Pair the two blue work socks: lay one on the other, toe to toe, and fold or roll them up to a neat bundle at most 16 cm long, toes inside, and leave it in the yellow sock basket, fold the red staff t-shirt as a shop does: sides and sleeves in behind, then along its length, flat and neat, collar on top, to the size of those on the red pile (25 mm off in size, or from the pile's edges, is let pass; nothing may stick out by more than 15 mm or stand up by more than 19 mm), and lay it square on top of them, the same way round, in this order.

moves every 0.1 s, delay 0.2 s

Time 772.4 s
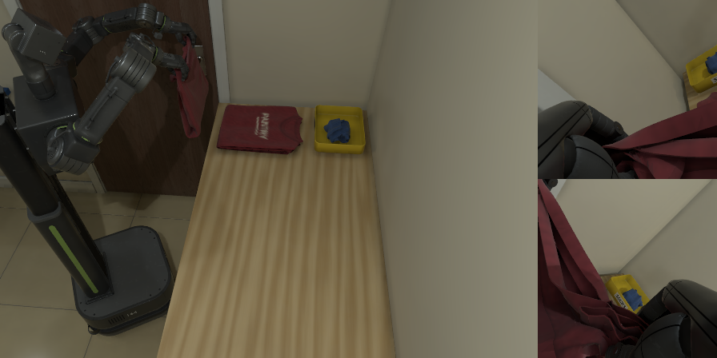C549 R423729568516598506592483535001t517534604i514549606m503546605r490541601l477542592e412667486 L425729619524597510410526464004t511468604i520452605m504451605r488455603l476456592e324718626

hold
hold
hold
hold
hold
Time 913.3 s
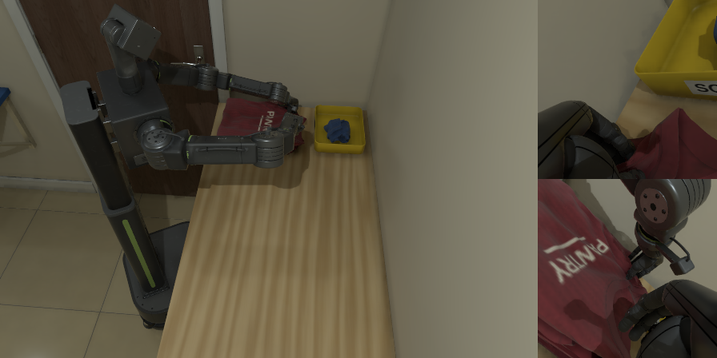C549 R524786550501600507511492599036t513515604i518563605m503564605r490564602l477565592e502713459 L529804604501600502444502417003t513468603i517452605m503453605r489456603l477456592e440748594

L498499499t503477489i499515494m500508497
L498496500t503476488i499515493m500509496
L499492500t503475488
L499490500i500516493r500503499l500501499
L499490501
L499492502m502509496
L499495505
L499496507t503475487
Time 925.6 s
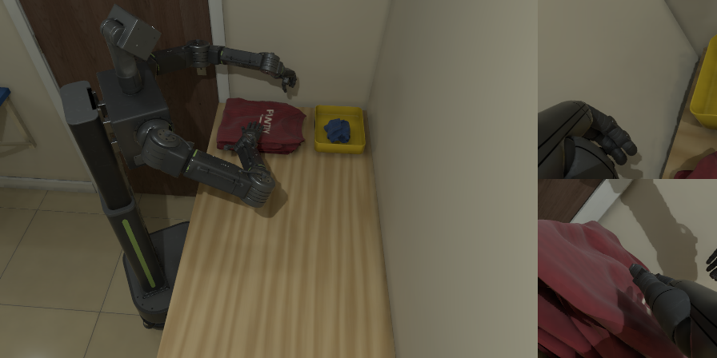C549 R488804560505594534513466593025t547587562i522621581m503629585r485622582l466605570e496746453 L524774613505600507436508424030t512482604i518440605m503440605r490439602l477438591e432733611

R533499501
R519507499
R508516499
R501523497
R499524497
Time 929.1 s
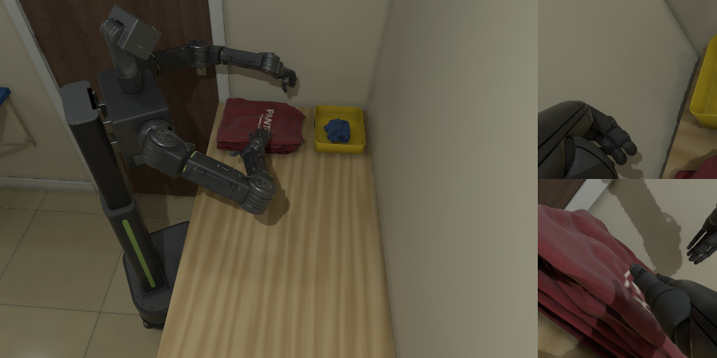C549 R490802552505595532517468593025t547587562i522621581m503629585r485622582l466605570e495745446 L524774613505600507436508424030t512482604i518440605m503440605r490439602l477438591e432733611

R477496549
R477497548
R476498547500501499500
R475499548
R474500550e487508553
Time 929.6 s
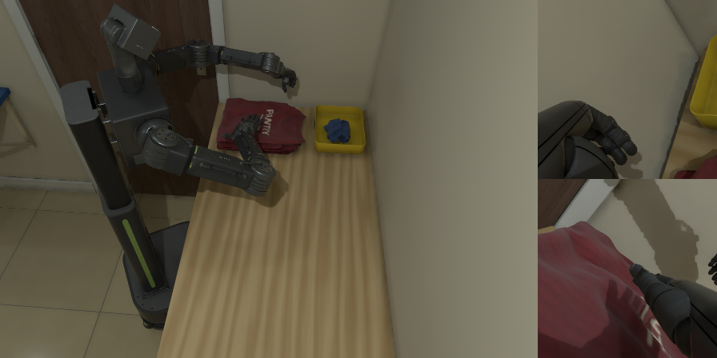C549 R480801575506595530520469593025t547587562i522621581m503629585r485622582l466605570e494750467 L524774613505600507436508424030t512482604i518440605m503440605r490439602l477438591e432733611

R472500552
R472500553
R472501551
R474502546
R477502540e472510538
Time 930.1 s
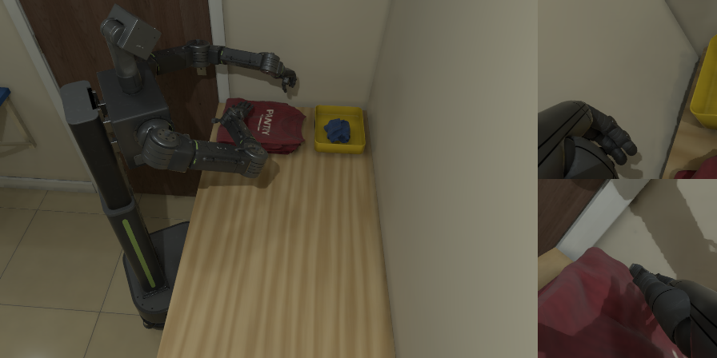C549 R470802595507595530520469593025t547587562i522621581m503629585r485622582l466605570e486753490 L524774613505600507436508424030t512482604i518440605m503440605r490439602l477438591e432733612

R482503531e475510529
R487504521e480508520
R493508511e485509510
R497513504e487512503
R498519500e486517499
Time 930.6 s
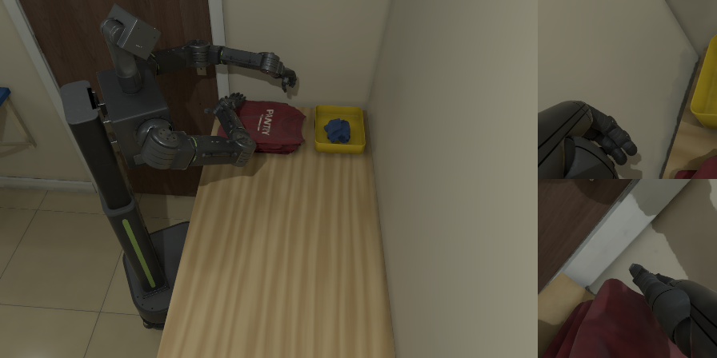C549 R462804608507595530520469593025t547587562i522621581m503629585r485622582l466605570e477756501 L524774613505600506436508424030t512482604i518440605m503440605r490439602l477438591e432733611

R500523499e487517499
R500522499e489513500
R499518498e491509500
R499510498e495505500
R499503498500500500500
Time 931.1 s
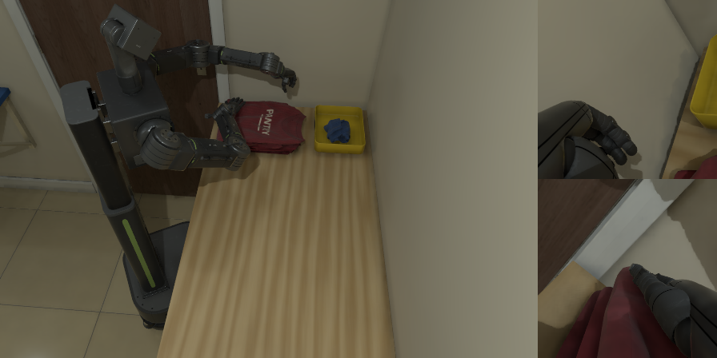C549 R462812608507595530520469593025t547587562i522621581m503629585r485622582l466605570e472762501 L524774613505600506436508424030t512482604i518440605m503440605r490439602l477438591e432733611

R500491499
R500481499
R500473499r501499501
R502471498
R515479495
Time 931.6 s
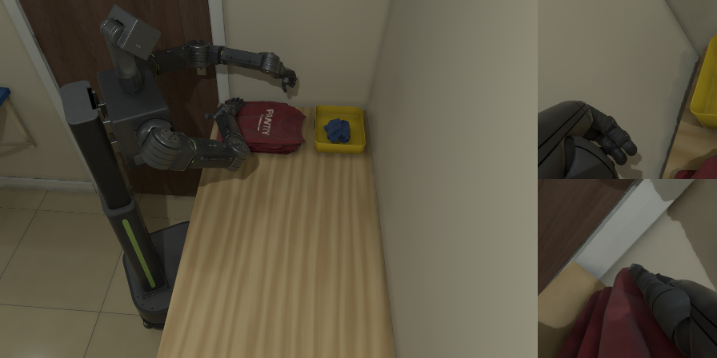C549 R462808608507595530520469593025t547587562i522621581m503629585r485621582l466605570e473761501 L524774613505600506436508424030t512482604i518440605m503440605r490439602l477438591e432733611

R530488493
R541496491
R544499490
R531504492e511490494
R516510495
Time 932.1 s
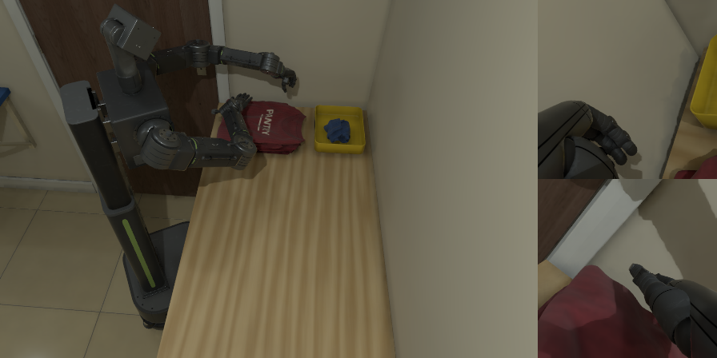C549 R474804606507595530520469593025t547587562i522621581m503629585r486621582l466605570e480756498 L524774613505600506436508424030t512482604i518440605m503440605r490439602l477438591e432733611

R504517497
R500522498
R499522499
R499518499
R499511499
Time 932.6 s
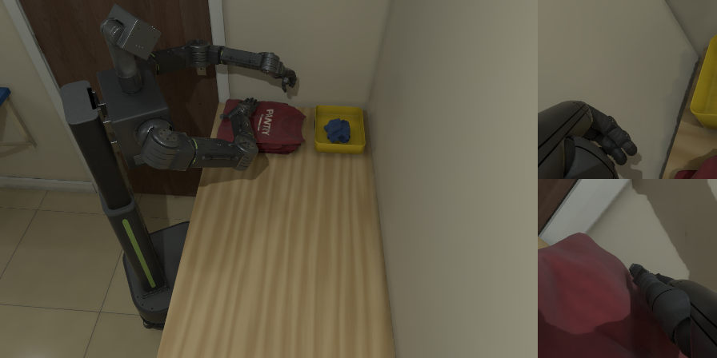C549 R478811605507595530520469593025t547587562i522621581m503629585r486621582l466605570e479758497 L524774613505600506436508424030t512482604i518440605m503440605r490439602l477438591e432733612

R500504498
R500492498r499500500
R500481498
R499473499
R499471499
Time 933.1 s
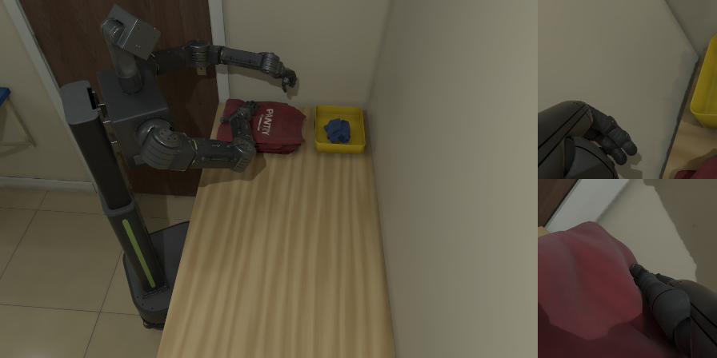C549 R478810605507595530520469593025t547587562i522621581m503629585r485622582l466605570e479758497 L524774613505600506436508424030t512482604i518440605m503440605r490439602l477438591e432733612

R499478499
hold
hold
hold
hold
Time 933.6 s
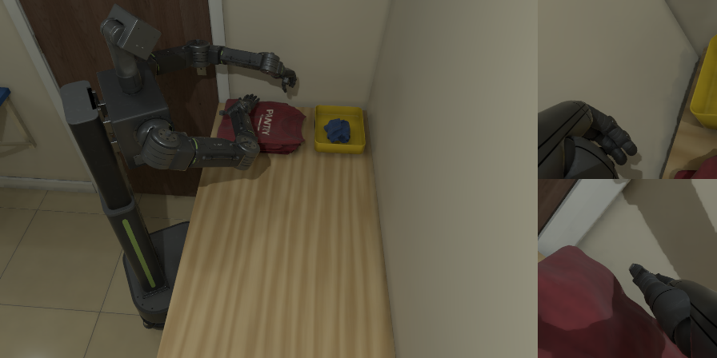C549 R478804605507595530520469593025t547587562i522621581m503629585r485622582l466605570e481755497 L524774613505600506436508424030t512482604i518440605m503440605r490439602l477438591e432733612

hold
hold
R500499498
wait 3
R514498497e506490500
R529498495
R545497493
R549497492
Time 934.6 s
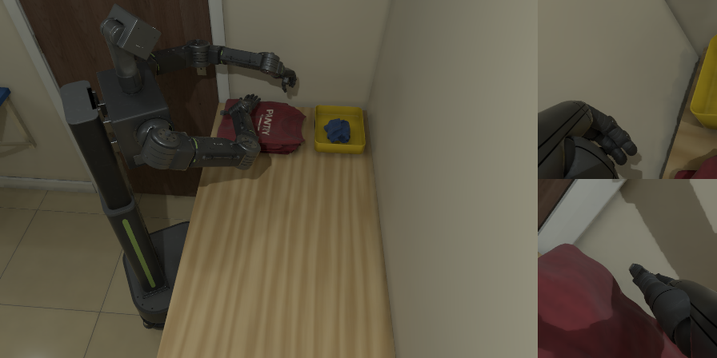C549 R484803604507595530520469593025t547587562i522621581m503629585r485622582l466605570e483753496 L524774613505600506436508424030t512482604i518440605m503440605r490439602l477438591e432733612

R537498494
R520498496
hold
hold
hold
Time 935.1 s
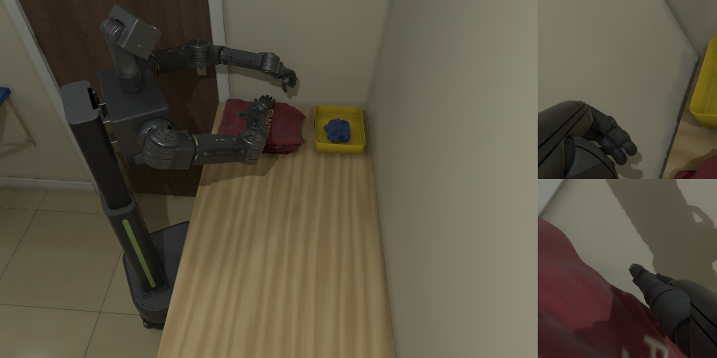C549 R496803603506595530520469593025t547587562i522621581m503629585r485622582l466605570e486747496 L524774613505600506436508424030t512482604i518440605m503440605r490439602l477438591e432733612

hold
R498506499
R497513499
R496521499
R496524499
R496522499
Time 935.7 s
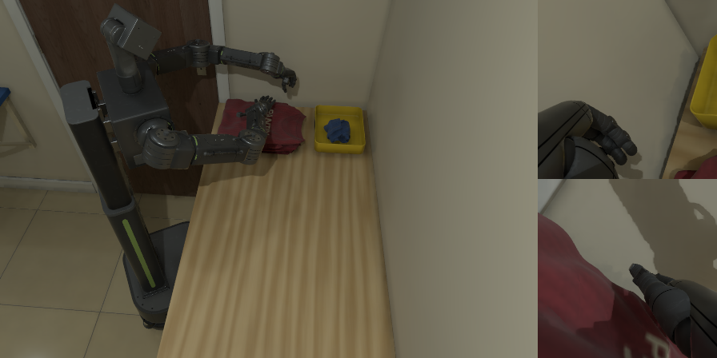C549 R496806603506595530520469593025t547587562i522621581m503629585r485622582l466605570e485749497 L524774613505600506436508424030t512482604i518440605m503440605r490439602l477438591e432733612

R496517499
R498510499
R498503499
R499492499e501500498
R499482498
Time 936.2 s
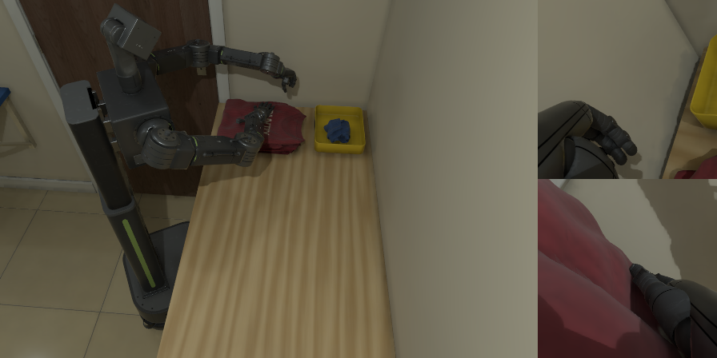C549 R495813603507595530520469593025t547587562i522621581m503629585r485622582l466605570e482753498 L524774613505600506436508424030t512482604i518440605m503440605r490439602l477438591e432733612

R499474498
R501473498
R512480495
R524490492
R534498488
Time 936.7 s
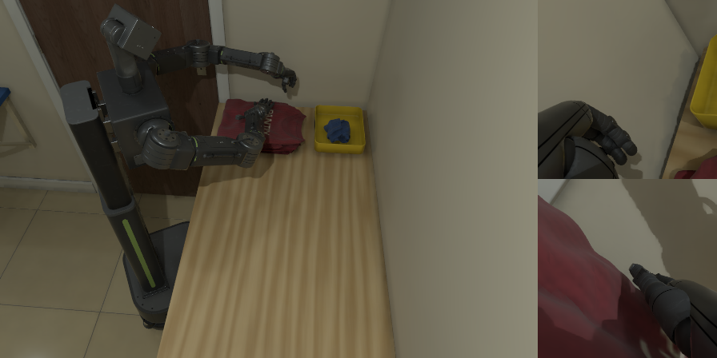C549 R496805603507595530520469593025t547587562i522621581m503629585r485622582l466605570e485750496 L524774613505600506436508424030t512482604i518440605m503440605r490439602l477438591e432733612

R536500488
R526504491
R514508494
R504514497
R499518498
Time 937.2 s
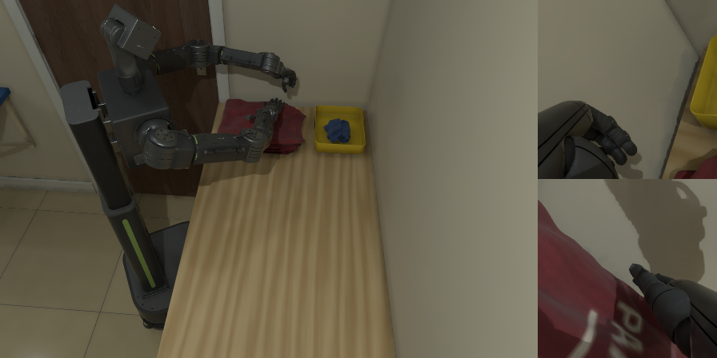C549 R508806600506595530520469593025t547587562i522621581m503629585r485622582l466605570e488745496 L524774613505600507436508424030t512482604i518440605m503440605r490439602l477438591e432733612

R498518498
R498515499
R498509498
R498502498
R498493498
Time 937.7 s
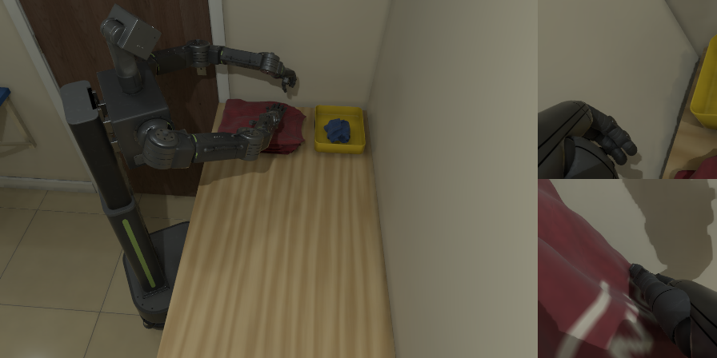C549 R508813600506595530520469593025t547587562i522621581m503629585r485622582l466605570e485747499 L524774613505600506436508424030t512482604i518440605m503440605r490439602l477438591e432733612

R498484498r501500500
R498476498
R498473496
R495478487
R491486475500499500500
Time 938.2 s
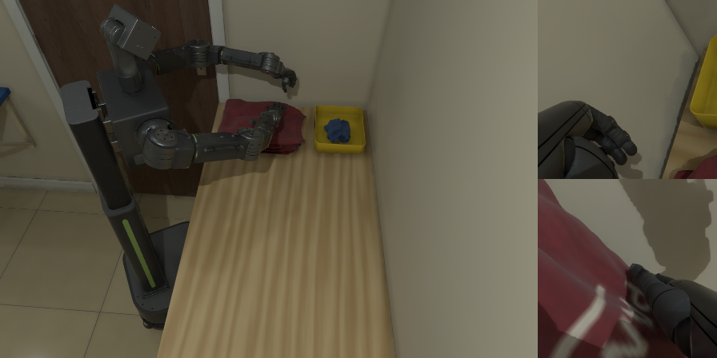C549 R508808600507595530520469593025t547587562i522621581m503629585r485622582l466605570e487745497 L524774613505600506436508424030t512482604i518440605m503440605r490439602l477438591e432733612

R485491458501498500500
R481493443
R478495435502498500500
R477497433502497500500
R475500435501496501500
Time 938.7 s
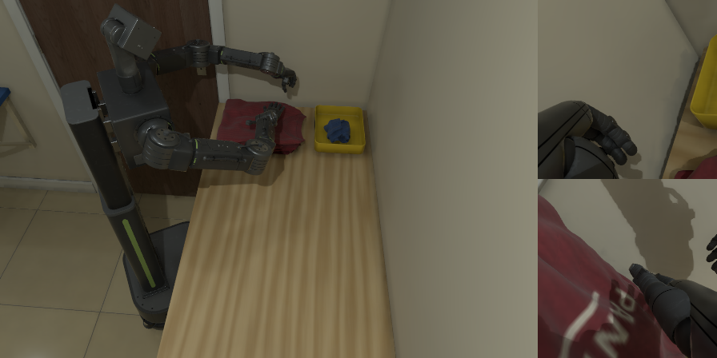C549 R504803585507595531519468593025t547587562i522621581m503629585r486622582l466605570e493750474 L524774613505600506436508424030t512482604i518440605m503440605r490439602l477438591e432733612

R475503439501496501500
R476506447501496501500
R480509458
R486513473
R493517487
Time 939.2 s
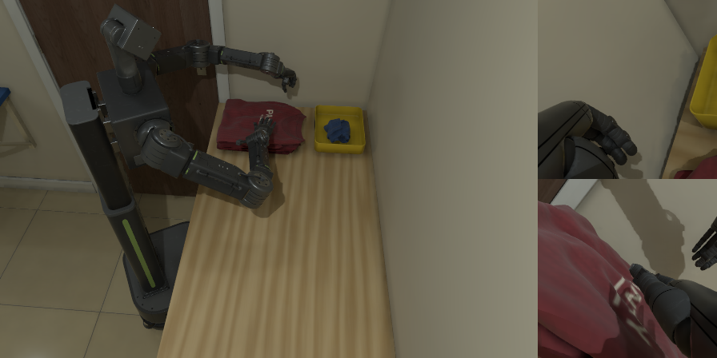C549 R495803560506594534514465593025t547587562i522621581m503629585r486622582l466605570e491754449 L524774613505600507436508424030t512482604i518440605m503440605r490439602l477438591e432733612

R497520496
R498521499
R498519499
R498515499
R499509499
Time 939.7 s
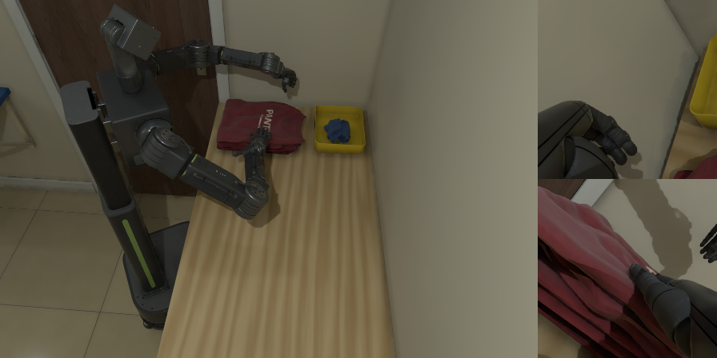C549 R493812555505594534514466593025t547587562i522621581m503629585r486622582l466605570e488758447 L524774613505600507436508424030t512482604i518440605m503440605r490439602l477438591e432733611

R499502500
R499492500 L499499500
R499484500
R499485499
R499490499
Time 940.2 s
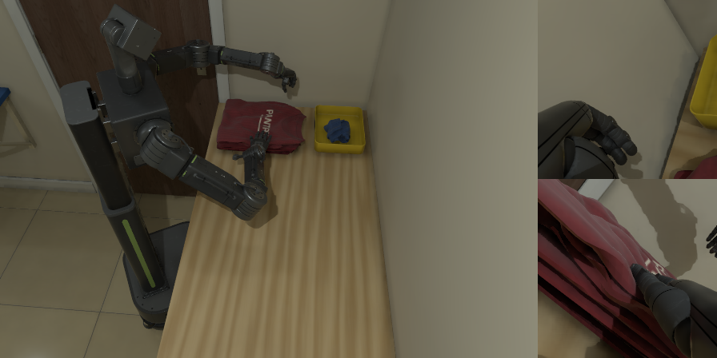C549 R492813555505594534514466593025t547587562i522621581m503629585r486622582l467605570e488758447 L524774613505600507436508424030t512482604i518440605m503440605r490439602l477438591e432733611

hold
hold
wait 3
R499500500
R499500501
hold
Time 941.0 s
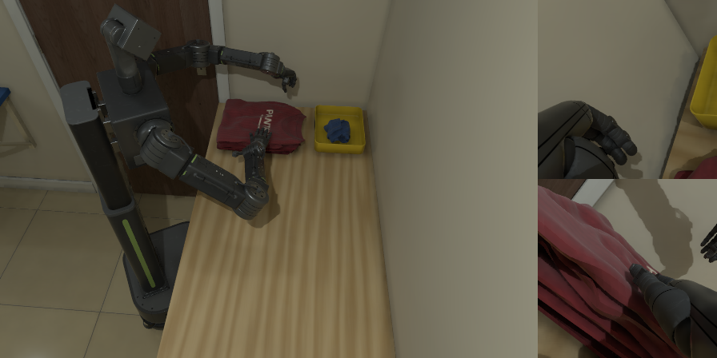C549 R492809555505594534514466593025t547587562i522621581m503629585r486622582l467605570e489757446 L524774613505600507436508424030t512482604i518440605m503440605r490439602l477438591e432733612

hold
hold
R499490499
R497483499
R489484499
R477491499
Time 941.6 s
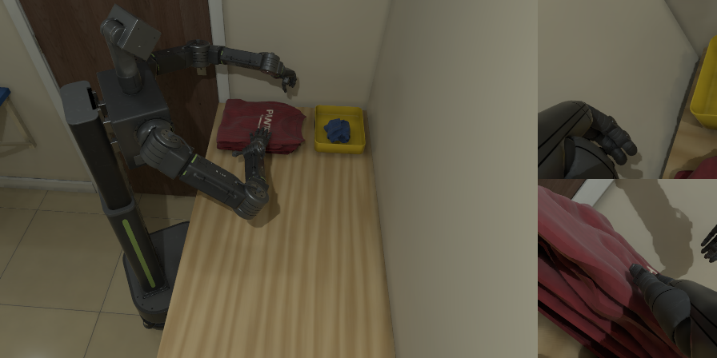C549 R492808556505594534514466593025t547587562i522621581m503629585r486622582l467605570e489756446 L524774613505600507436508424030t512482604i518440605m503440605r490439602l477438591e432733612

R461496498
R451498498e484521498
R451499498
R459500499
R474504499
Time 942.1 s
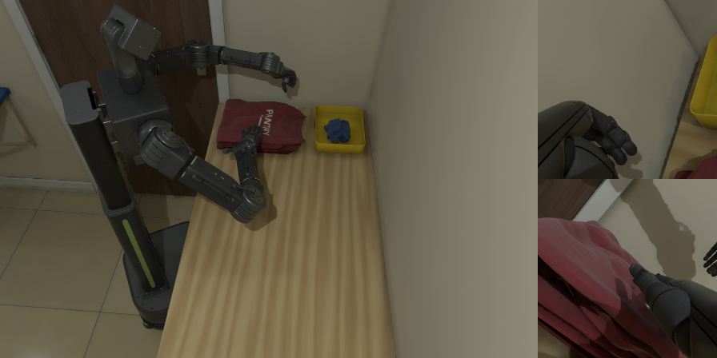C549 R479805555505594534514466593025t547587562i522621581m503629585r486622582l467605570e485762445 L524774613505600507436508424030t512482604i518440605m503440605r490439602l477438591e432733612

R487509499500499500500
R495516499
R498520499
R499520499
R499516499
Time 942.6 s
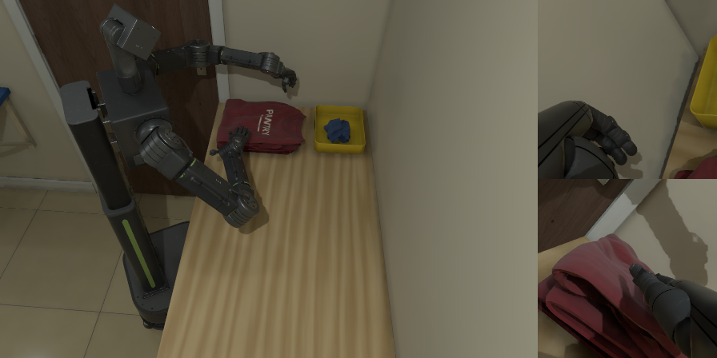C549 R471808555505594534513466593025t547587562i522621581m503629585r486622582l467605570e481767445 L524774613505600507436508424030t512482604i518440605m503440605r490439602l477438591e432733611

R499510500
R499504500
R500494500
R500485499m501499501
R500477499i500499500
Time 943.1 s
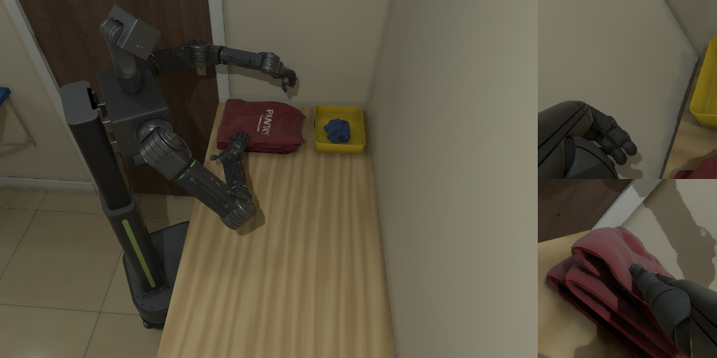C549 R471813555505594534513465593026t547587562i522621581m503630585r486622581l467605570e479768445 L524774613505600507436508424030t512482604i518440605m503440605r490439602l477438591e432733611

R498474498
R496477489
R492483476
R488489459e496487462
R485493446i500500501
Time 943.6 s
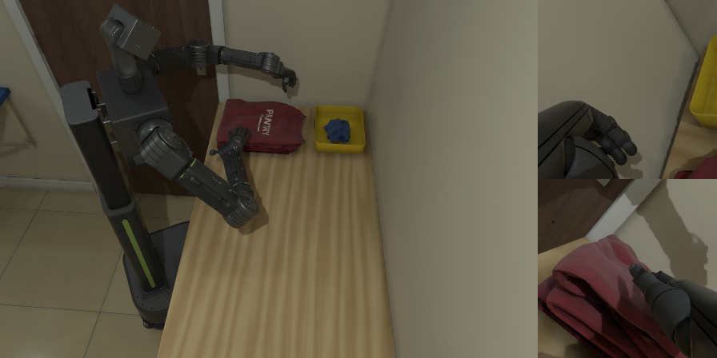C549 R471805553505594534513466593025t547587562i522620581m504629586r486622582l467605570e481765441 L524774613505600507436508424030t512482604i518440605m503440605r490439602l477438591e432733611

R483494442
R484495447
R489497464
R494499482
hold
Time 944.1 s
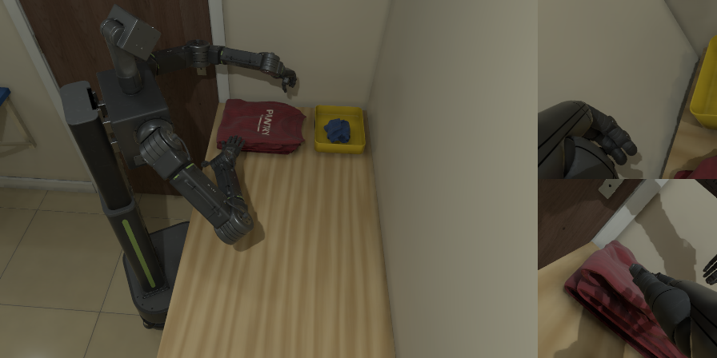C549 R465802531505594534513465593025t547587562i522620582m504629586r486622582l467605570e476758421 L524774613505600507436508424030t512482604i518440605m503440605r490439602l477438591e432733611

hold
hold
hold
R503500511
R507499524500501500500
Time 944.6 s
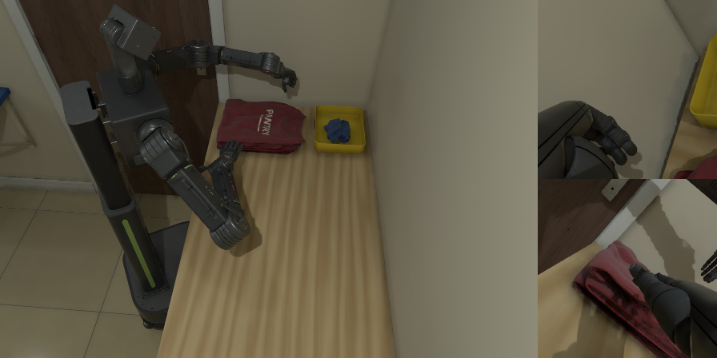C549 R464802529505594534513466593025t547587562i522620582m504629586r486622582l467605570e475757420 L524774613505600507436508424030t512482604i518440605m503440605r490439602l477438591e432733611

R512499538
R515498546499502500500
R518498552
R518498555499502500500e518508556
R519498556e516505557
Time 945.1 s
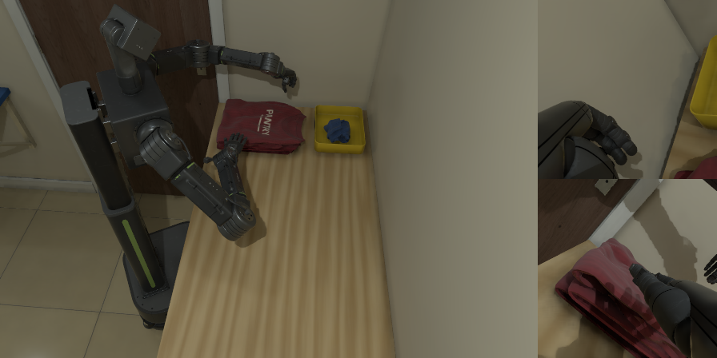C549 R469802544505594533515467593025t547587562i522620582m504629586r486622582l467605570e481762435 L524774613505600507436508424030t512482604i518440605m503440605r490439602l477438591e432733611

R519498556500502499500e513502556
R520498556500502499500
R520499557500502499500
R521499559500502500500
R522500560500502500500
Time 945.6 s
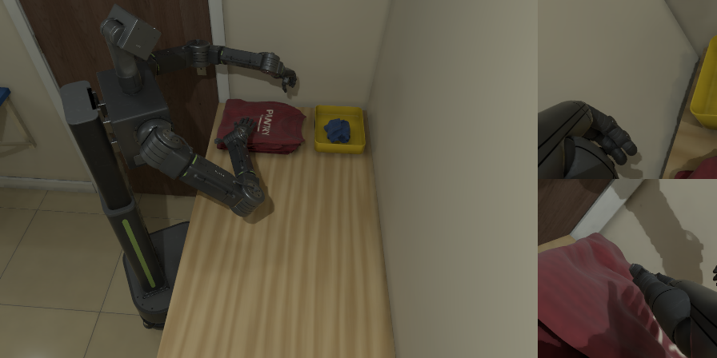C549 R478802568505595531517468593025t547587562i522620582m504629586r486622582l467605570e486763459 L524774613505600507436508424030t512482604i518440605m503440605r490439602l477438591e432733611

R521501559500502500500
R520502554500502499500
R516502544500502499500
R511503532
R506507519
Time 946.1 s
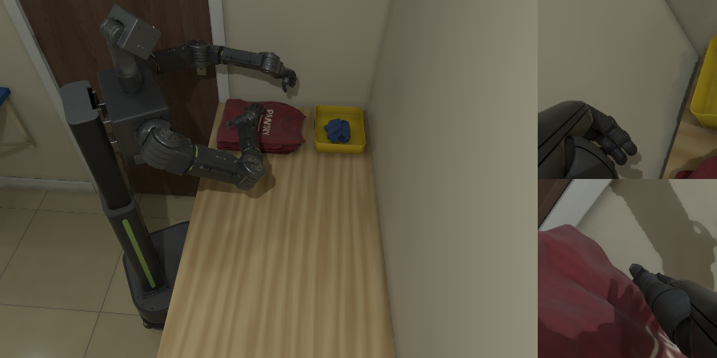C549 R486803592506595530519470593025t547587562i522620582m504629586r486622582l467605570e485759482 L524774613505600506436508424030t512482604i518440605m503440605r490439602l477438591e432733612

R503512509
R501518503
R500521501
R500520501
R499516502
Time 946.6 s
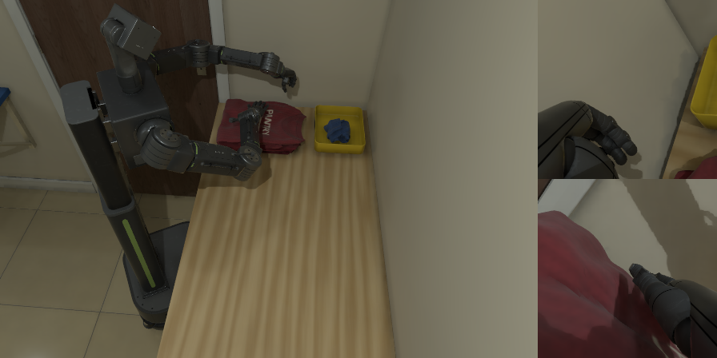C549 R488809597506595530520469593025t547587562i522620582m504629586r486622582l467605570e482760489 L524774613505600507436508424030t512482604i518440605m503440605r490439602l477438591e432733612

R500509503
R500504506
R500501508
R500500510
R500499510
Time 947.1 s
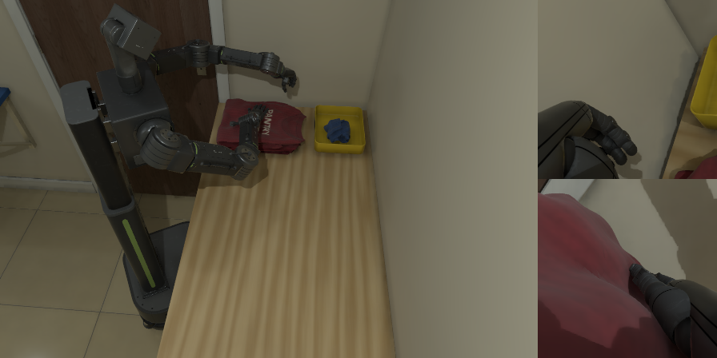C549 R488813600506595530520469593025t547587562i522620582m504629586r486622582l467605570e479761492 L524774613505600507436508424030t512482604i518440605m503440605r490439602l477438591e432733612

R500498508i500500499m499500500
R500491505e503492507
R499484501e507490502
R499477499
R500474497
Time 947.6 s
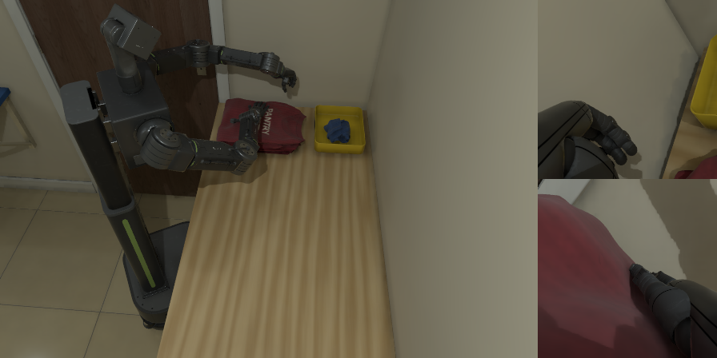C549 R489811603507595530520469593025t547587562i522620581m503629586r486622582l467605570e479759495 L524774613505600506436508424030t512482604i518440605m503440605r490439602l477438591e432733612

R501478491i500500501
R503485482
R506490467
R510493453501499500500
R512494441501498500500
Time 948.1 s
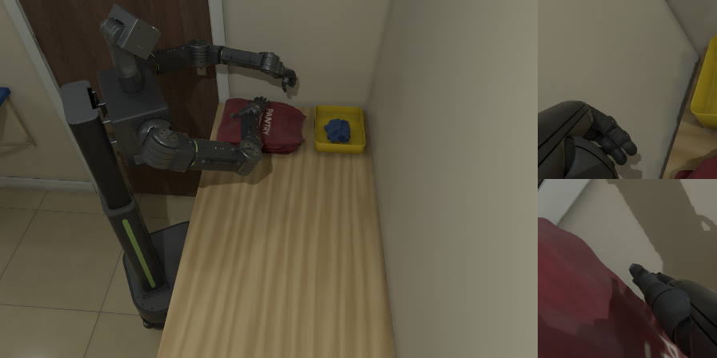C549 R490803598507595530520469593025t547587562i522621581m503629586r486622582l467605570e484757489 L524774614505600506436508424030t512482604i518440605m503440605r490439602l477438591e432733612

R513496434501498500500e519494436
R512497432501498501500
R510499433500498501500
R508499436500498501500
R506500439500498500500
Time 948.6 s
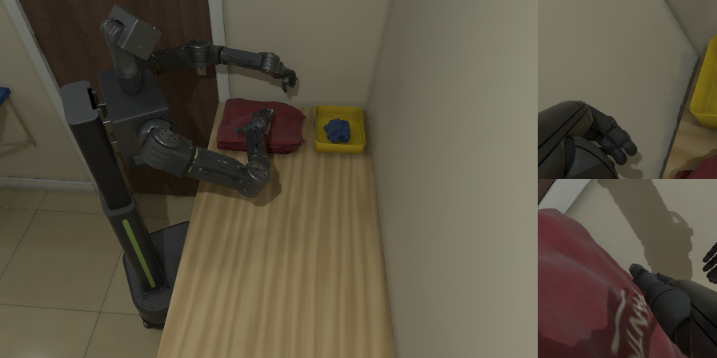C549 R495801572506594532517467593025t547587562i522620582m503629586r486622582l467605570e491756462 L524774613505600507436508424030t512482604i518440605m503440605r490439602l477438591e432733612

R505501440501498500500
R504501440
R504501441500498501500
R503501444500498501500
R503501451500498501500
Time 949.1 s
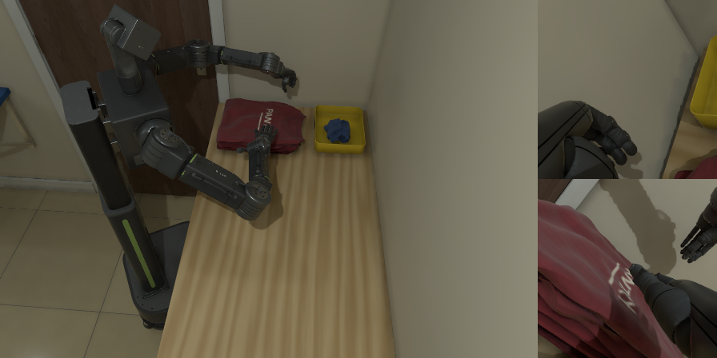C549 R498801547506594534515466593025t547587562i522620582m503629586r486622582l467605570e490750438 L524774613505600507436508424030t512482604i518440605m503440605r490439602l477438591e432733612

R501501459
R501500473500499500500
hold
hold
hold
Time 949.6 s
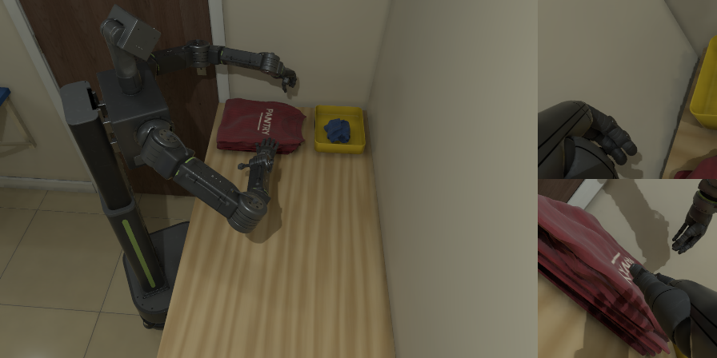C549 R500802531505594534513466593025t547587562i522620582m503629586r486622582l467605570e488743425 L524774613505600507436508424030t512482604i518440605m503440605r490439602l477438591e432733612

hold
R507507496
R515515492
R521523490
R520525490
